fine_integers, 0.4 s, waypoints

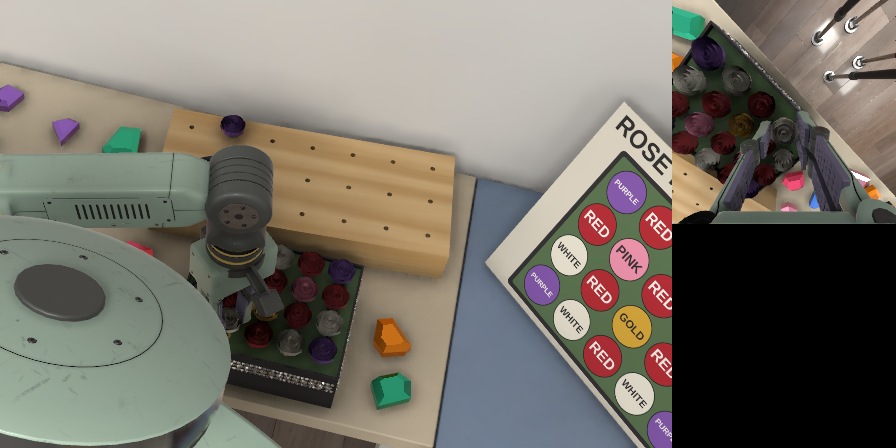R 476 66 113, 0 0 -100, -92 39 0, 31. Base. Camera -137 -300 1261, 56 23 -79, 54 -83 13
47593,6609,11277,17310,-26179,61,3104,0,0,0

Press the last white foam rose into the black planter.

47576,6580,9290,17299,-26175,66,2310,-8,9,-1
